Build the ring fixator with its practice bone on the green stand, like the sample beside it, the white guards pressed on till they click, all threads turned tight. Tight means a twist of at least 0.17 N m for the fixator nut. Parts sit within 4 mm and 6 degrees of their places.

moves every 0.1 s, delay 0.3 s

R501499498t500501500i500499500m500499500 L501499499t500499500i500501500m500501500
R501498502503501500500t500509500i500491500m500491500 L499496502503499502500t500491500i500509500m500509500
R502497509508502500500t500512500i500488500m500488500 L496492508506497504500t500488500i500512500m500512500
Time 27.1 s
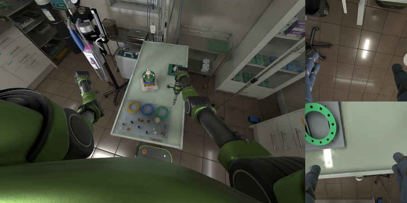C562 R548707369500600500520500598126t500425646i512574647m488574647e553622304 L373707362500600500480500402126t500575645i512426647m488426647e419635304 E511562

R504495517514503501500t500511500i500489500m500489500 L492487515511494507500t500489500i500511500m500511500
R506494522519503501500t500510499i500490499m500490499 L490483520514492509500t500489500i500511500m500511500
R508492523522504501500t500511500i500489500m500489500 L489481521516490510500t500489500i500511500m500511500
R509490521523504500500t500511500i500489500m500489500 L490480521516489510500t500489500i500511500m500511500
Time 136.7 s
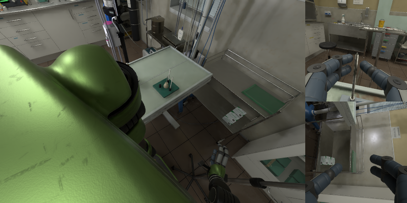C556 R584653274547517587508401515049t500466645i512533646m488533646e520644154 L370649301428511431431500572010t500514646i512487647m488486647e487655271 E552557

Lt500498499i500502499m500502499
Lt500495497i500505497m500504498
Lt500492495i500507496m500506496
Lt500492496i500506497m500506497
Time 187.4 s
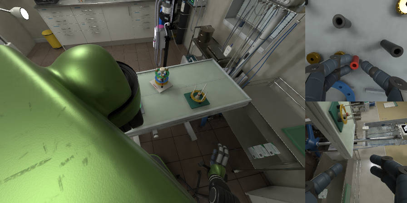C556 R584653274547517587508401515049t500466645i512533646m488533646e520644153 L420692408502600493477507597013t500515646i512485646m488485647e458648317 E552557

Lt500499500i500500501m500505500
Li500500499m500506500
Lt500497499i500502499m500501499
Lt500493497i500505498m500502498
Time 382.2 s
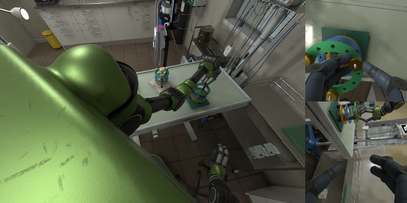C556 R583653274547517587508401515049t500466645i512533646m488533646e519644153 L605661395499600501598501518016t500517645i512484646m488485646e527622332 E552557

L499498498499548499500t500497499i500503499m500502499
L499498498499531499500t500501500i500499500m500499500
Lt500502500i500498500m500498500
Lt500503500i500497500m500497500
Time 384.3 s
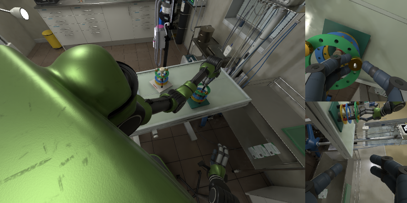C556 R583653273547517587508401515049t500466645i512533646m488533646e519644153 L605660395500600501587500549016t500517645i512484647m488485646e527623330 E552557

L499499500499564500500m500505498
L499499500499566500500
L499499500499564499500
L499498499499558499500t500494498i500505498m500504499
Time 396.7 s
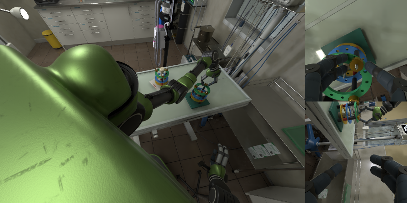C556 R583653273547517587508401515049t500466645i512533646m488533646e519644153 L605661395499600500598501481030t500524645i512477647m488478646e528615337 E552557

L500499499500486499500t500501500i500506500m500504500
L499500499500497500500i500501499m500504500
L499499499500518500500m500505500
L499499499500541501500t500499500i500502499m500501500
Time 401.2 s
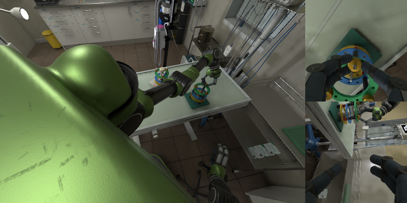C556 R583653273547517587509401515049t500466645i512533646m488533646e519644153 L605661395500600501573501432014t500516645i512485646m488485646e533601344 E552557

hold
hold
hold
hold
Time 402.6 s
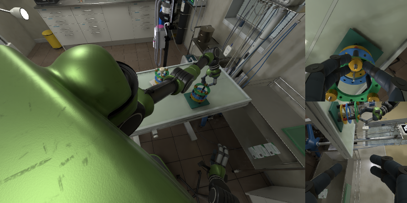C556 R583653273547517587508401515049t500466645i512533646m488533646e519644153 L605661395500600500571500429020t500520645i512483647m488483646e533599345 E552557

hold
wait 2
L499499499500491500500
L499499499500472500500
L499500499500454500500
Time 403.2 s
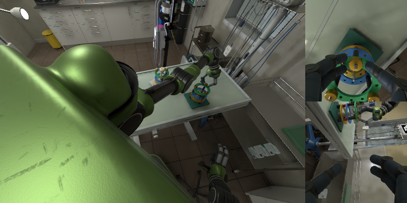C556 R583653273547517587508401515049t500466645i512533646m488533646e519644153 L605661395500600500571500429032t500525645i512476647m488476646e533599345 E552557

L499499498501441500500
L499499498501436500500
L500499498501433499500
L501499499501437499500t500496500i500505500m500504500
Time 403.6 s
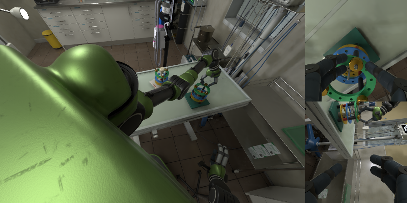C556 R583653273547517587508401515049t500466645i512533646m488533646e519644153 L605661395499600500595501467032t500525645i512476647m488476646e529613339 E552557

L501498499501454499500
L500498499500474499500t500496500i500505500m500504500
L499499499500489499500t500496500i500505500m500504500
Lt500496500i500505500m500504500
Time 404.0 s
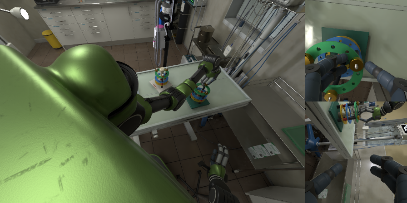C556 R583653274547517587508401515049t500466645i512533646m488533646e519644153 L605661395499600500592500540027t500522645i512479647m488478646e527622331 E552557

Lt500496500i500505500m500504500
Lt500498500i500506500m500504500
Lt500501500i500503500m500504500
Li500500499m500505500
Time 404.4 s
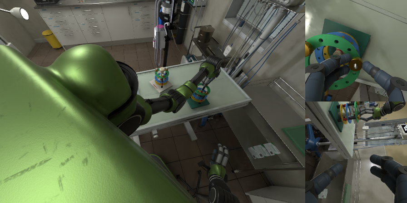C556 R583653273547517587508401515049t500466645i512533646m488533646e519644153 L605660395500600500587500549019t500519645i512484647m488483646e527623330 E552557

Lt500496498i500504498m500502499
L500499499500505500500t500488496i500509497m500505498
L499500499500525501500t500486495i500511496m500507497
L499499499500547501500
L499499499500562500500
L499499499499567499500t500487495i500511496m500508497
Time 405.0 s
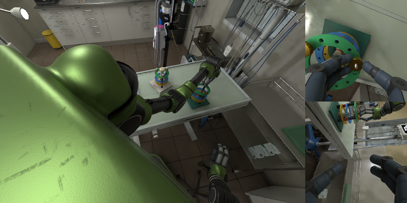C556 R583653273547517587508401515049t500466645i512533646m488533646e519644153 L605661395500600500588500547016t500518645i512486647m488485646e527623330 E552557

L499499499499565499500t500485494i500513495m500509496
L499499499499561499500t500484494i500514495m500511496
L499498499499546499500
L499498498499529499500
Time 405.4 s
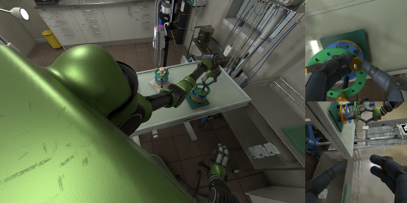C556 R583653273547517587508401515049t500466645i512533646m488533646e519644153 L605661395499600501597501476014t500517645i512486646m488486646e529613339 E552557

L499498498500514500500t500486494i500513495m500509496
L499498499500505500500t500485494i500514495m500511496
hold
hold
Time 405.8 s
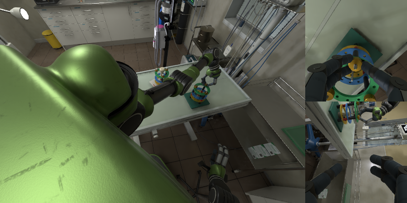C556 R583653273547517587509401515049t500466645i512533646m488533646e519644153 L605661395500600500572500431014t500517645i512486647m488486646e533600344 E552557

hold
Lt500491497i500509497m500507498
Lt500498500i500502500m500501500
Lt500501500i500499500m500499500
Lt500502500i500497500m500498500
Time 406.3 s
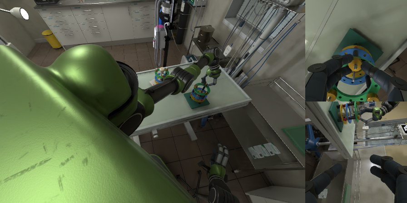C556 R583653273547517587508401515049t500466645i512533646m488533646e519644153 L605660395500600500571500429016t500518645i512485647m488485647e534599345 E552557

L499499498t500503499i500496499m500496499
Lt500506500i500491500m500493500
Lt500507500i500492500m500492500
Lt500504501i500494500
Lm500497500
hold
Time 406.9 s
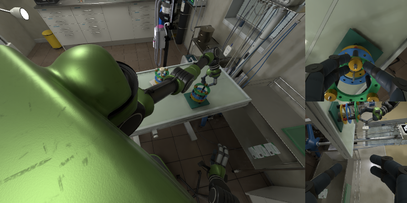C556 R583653273547517587508401515049t500466645i512533646m488533646e519644153 L606660395500600500571500429028t500524645i512478647m488479646e533599345 E552557

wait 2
L499499499500493500500
L499499500500474500500
L498500499500456500500
L498499499501442500500
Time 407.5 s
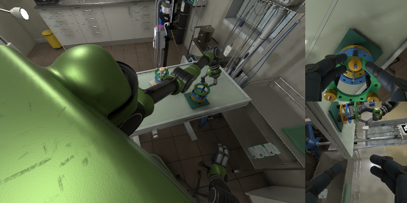C556 R583653273547517587508401515049t500466645i512533646m488533646e519644153 L606660395500600500572500430032t500525646i512476647m488476646e533599344 E552557

L499499498501436500500
L500499498501433499500
L501499498501435499500t500495500i500505500m500504500
L501499499501452499500
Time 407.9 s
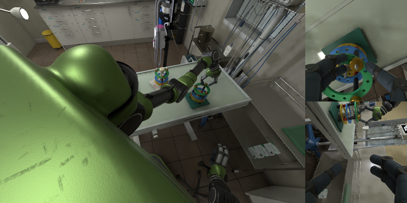C556 R583653273547517587508401515049t500466645i512533646m488533646e519644153 L605661395499600500599501485032t500525646i512476647m488476646e528616337 E552557

L501498499501472499500t500495500i500505500m500504500
L499499499500488499500t500494500i500506500m500504500
L499499500500496500500t500495500i500506500m500504500
Lt500499500i500506500m500504500
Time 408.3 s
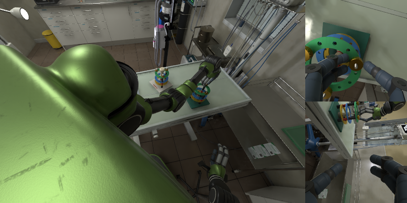C556 R583653274547517587509401515049t500466645i512533646m488533646e519644153 L605661395499600500590500543025t500521646i512479647m488479646e527622331 E552557

Li500501499m500504500
Lm500504500
Li500500499m500505500
Lt500495498i500504499m500502499
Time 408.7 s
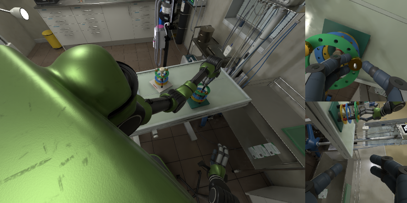C556 R583653273547517587508401515049t500466645i512533646m488533646e519644153 L606660395500600500587500549019t500519646i512483647m488484647e527623330 E552557

L499499499500504500500t500488496i500509498m500506498
L499500499500523500500m500506497
L498499499500545500500t500488496i500510497m500508497
L498499499500561500500t500488495i500511496
L499499499499566500500t500487495i500512496m500508497
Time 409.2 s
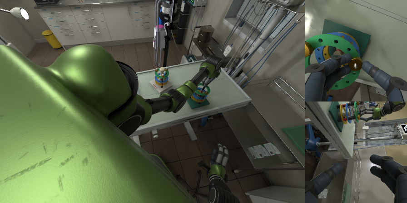C556 R583653273547517587509401515049t500466645i512533646m488533646e519644153 L605661395499600500591500542016t500518645i512484647m488485646e527622331 E552557

L499499499499565500500t500485494i500512496m500508497
L499499499499562499500t500484493i500513495m500510496
L499498499499549499500
L499498499499531499500
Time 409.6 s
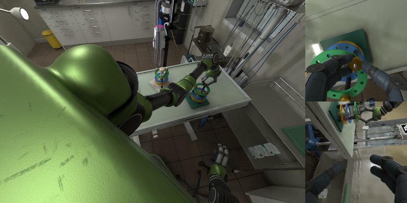C556 R583653273547517587508401515049t500466645i512533646m488533646e519644153 L605661395498600501598502478014t500517645i512485646m488487646e528617336 E552557

L499498499499515500500
hold
L498498499500502500500
hold
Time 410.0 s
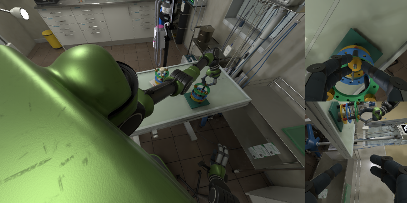C556 R583653273547517587508401515049t500466645i512533646m488533646e519644153 L605661395500600501573501431013t500516645i512485647m488487646e533601344 E552557

hold
hold
Lt500486495i500512495m500509497
Lt500494498i500506498m500504499
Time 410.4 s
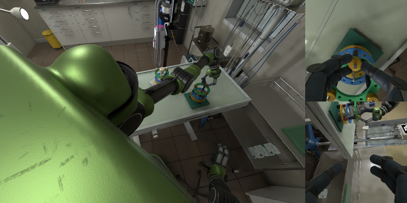C556 R583653273547517587509401515049t500466645i512533646m488533646e519644153 L605661395500600500571501429013t500516645i512485647m488487646e533599345 E552557

Lt500501500i500499500m500499500
Lt500502500i500498500m500498500
Lt500503500i500497500m500497500
Lt500503500i500496500m500496500
L499499498t500506500i500493500m500492500
Lt500506500m500492500
Lt500503500
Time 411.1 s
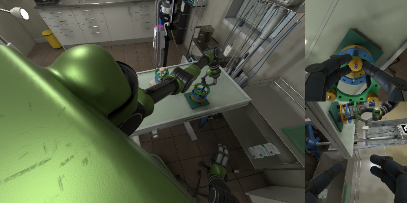C556 R583653273547517587508401515049t500466645i512533646m488533646e519644153 L605661395500600500571501429019t500520645i512483647m488484646e533599345 E552557

Lt500501500
Li500499500m500499501
hold
L499499499
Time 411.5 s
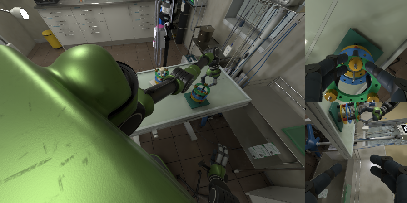C556 R583653273547517587508401515049t500466645i512533646m488533646e519644153 L605661395500600500571501429032t500525645i512477647m488476646e533599345 E552557

L499499500500486500500
L499499500500466500500
L499500499500448500500
L499499498501439499500
L499498498501435499500
L499499498501433499500
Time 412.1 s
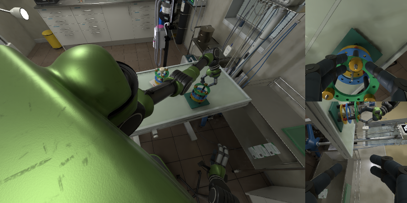C556 R583653273547517587509401515049t500466645i512533646m488533646e519644153 L605661395499600500585501448032t500525645i512476647m488476647e530609341 E552557

L501499498500441499500t500496500i500505500m500506500
L501499499501460499500
L501499499501479499500t500496500i500505500m500506500
Lt500496501i500506500m500506500
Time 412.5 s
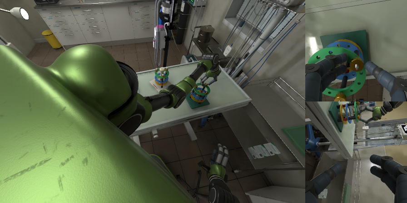C556 R583653273547517587508401515049t500466645i512533646m488533646e519644153 L605661395499600500599501513032t500525645i512476647m488476647e527620334 E552557

Lt500496501i500506500m500506500
Lt500495500i500506500m500506500
Lt500498499i500501499m500502499
L499499499t500493497i500505498m500506498
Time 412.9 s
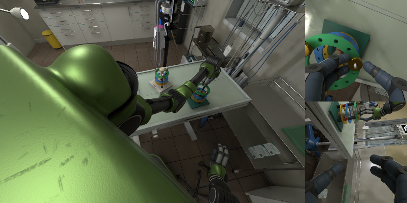C556 R583653273547517587509401515049t500466645i512533646m488533646e519644153 L606661395500600501588499548020t500520646i512483647m488483647e527623330 E552557

Lt500486494i500510496m500510495
Lt500482492i500514495m500514494
L499499499500510500500
L498499499499532501500i500513495
L498498499499552501500
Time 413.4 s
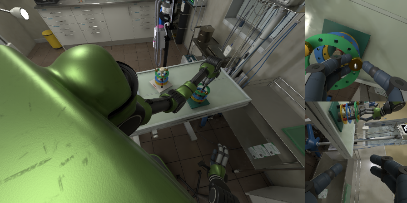C556 R583653273547517587509401515049t500466645i512533646m488533646e519644153 L605661395500600501588500548016t500518645i512485647m488485647e527623330 E552557

L498498500500564500500t500485494i500512495m500510496
L499498500500566499500t500484493i500514494
L499498500499565499500t500484494i500515494
L499498500499558499500
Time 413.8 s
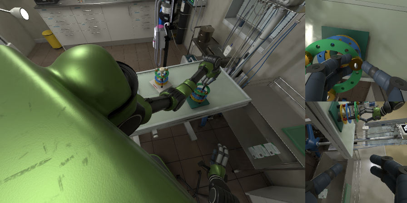C556 R583653273547517587509401515049t500466645i512533646m488533646e519644153 L605661395498600500599502510013t500517644i512485647m488488646e527619335 E552557

L499497499499542499500t500485494
L499497499499524499500
L499497499500511500500
hold
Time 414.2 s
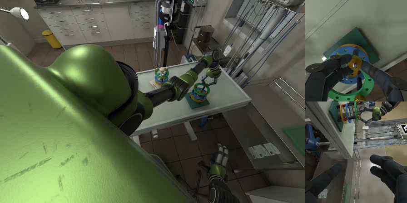C556 R583653273547517587508401515049t500466645i512533646m488533646e519644153 L605661395499600501584501446013t500516644i512484647m488489645e531607342 E552557

hold
hold
Lt500489496i500511496m500505498
Lt500497499i500503499m500502499
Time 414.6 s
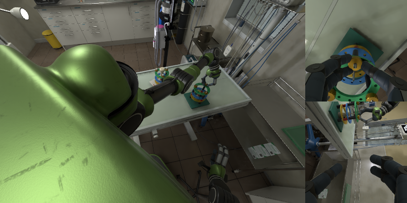C556 R583653273547517587508401515049t500466645i512533646m488533646e519644153 L605661395499600501571501429013t500516644i512484647m488489645e533600344 E552557

Lt500501500i500499500m500499500
Lt500502500i500498500m500498500
Lt500503500i500497500m500497500
Lt500504500i500495500m500495500
Lt500507500i500494500m500490500
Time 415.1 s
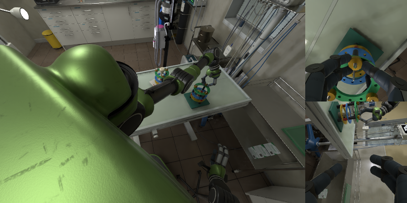C556 R583653273547517587508401515049t500466645i512533646m488533646e519644153 L605661395499600501571501429016t500518645i512483647m488487646e533600344 E552557

Lm500489501
Lt500503501m500492501
Lm500497501
hold
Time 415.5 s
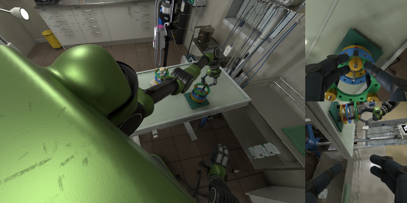C556 R583653273547517587509401515049t500466645i512533646m488533646e519644153 L605660395500600501571501429030t500525645i512477647m488478646e533599345 E552557

Lm500501500
L499500499500495500500
L499500499500478500500
L499500499500459500500
L499499499500444499500
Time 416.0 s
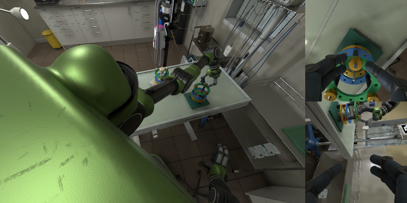C556 R583653273547517587508401515049t500466645i512533646m488533646e519644153 L605660395499600501571501429033t500525646i512476647m488475647e533599344 E552557

L499499499501437499500
L499499499501434499500
L500499498501434499500t500497500i500503500m500503500
L501498498500448499500t500494500i500506500m500506500
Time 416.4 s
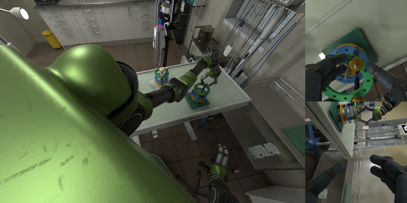C556 R583653273547517587508401515049t500466645i512533646m488533646e519644153 L605661395499600500598501481033t500525646i512476647m488476647e528615337 E552557

L501498499500468499500
L500499499500486500500t500494500i500506500m500506500
L499499500501495500500t500494500i500506500m500506500
Lt500499500i500506500m500506500
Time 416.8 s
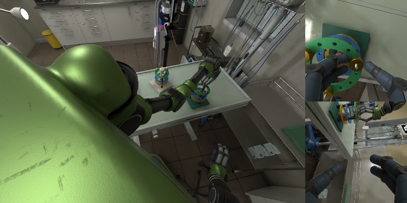C556 R583653274547517587509401515049t500466645i512533646m488533646e519644153 L605660395500600500590500544024t500521646i512480647m488480647e527623331 E552557

Li500501500m500506500
Lt500495498i500503499m500502499
L499500499t500487495i500507497m500506497
Lt500481492i500512495m500510495
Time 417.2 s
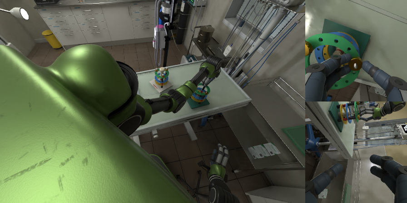C556 R583653273547517587509401515049t500466645i512533646m488533646e519644153 L605660395500600501587500548018t500519646i512484648m488484647e527623330 E552557

L499499499500501500500t500485494i500510496m500508496
L498499499499518500500m500508497
L498499499499541500500t500487495
L498499499500559500500t500486495i500511496m500508497
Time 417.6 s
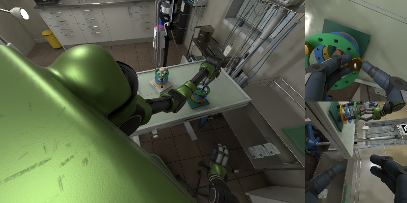C556 R583653273547517587509401515049t500466645i512533646m488533646e519644153 L605661395500600501588500548015t500517645i512484647m488485646e527623330 E552557

L499499499500566500500t500485494i500512495m500508497
L499499500500566499500t500483494i500513495m500509497
L499498500499564499500t500482493i500515494
L499498501499552499500t500484493i500518493m500505498
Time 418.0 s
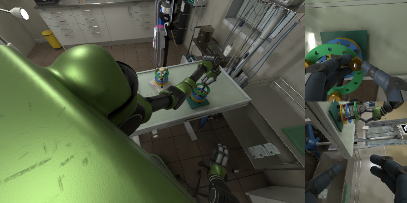C556 R583653273547517587509401515049t500466645i512533646m488533646e519644153 L605661395499600501600501492014t500517645i512484647m488488645e528618335 E552557

L500498502499535499500t500485494i500520493m500502499
L500498502499518499500
L500498502500508499500i500518494m500499500
hold
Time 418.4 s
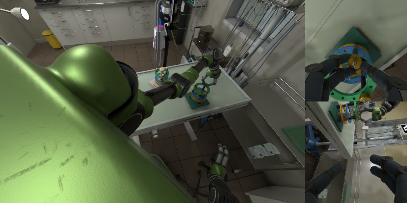C556 R584653274547517587508401515049t500466645i512533646m488533646e519644154 L605661395499600500575501434011t500515644i512481647m488493644e533602344 E552557

hold
hold
Lt500492497i500510497m500499500
Lt500501500i500501500m500501500
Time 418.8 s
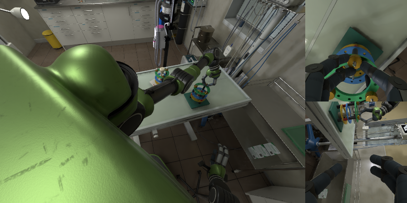C556 R584653274547517587508401515049t500466645i512533646m488533646e519644154 L605661395499600500571501430011t500515645i512480647m488493644e534600345 E552557

Lt500502500i500499500m500498500
Lt500503500i500498500m500497500
Lt500503500i500496500m500495500
Lt500507500i500492500m500485501
Lt500509500m500481502
Li500493500m500478503
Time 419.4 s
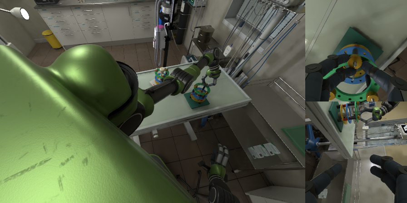C556 R584653274547517587508401515049t500466645i512533646m488533646e520644153 L605661395499600500571500429015t500518645i512479647m488493643e534600345 E552557

Lt500503500i500499499m500485502
Li500503499m500497501
Li500504500m500502501
Lm500504500
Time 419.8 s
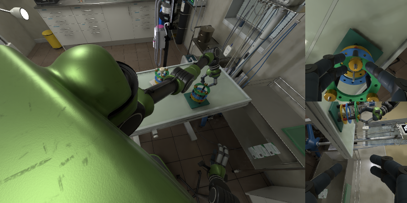C556 R583653273547517587509401515049t500466645i512533646m488533646e519644153 L605661395500600500571500429036t500526645i512472647m488475646e533599345 E552557

L499499499500489500500m500503500
L499500499500470500500t500499501
L499500499500452500500
L499499498500441500500
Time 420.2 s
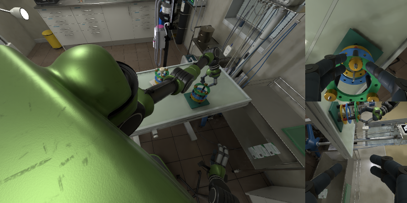C556 R583653273547517587508401515049t500466645i512533646m488533646e519644153 L605660395500600500571500429034t500526645i512475647m488475647e533599345 E552557

L499498498501435500500
L499499498501433499500
L501499499501438499500t500494500i500505500m500505500
L501499499501456499500
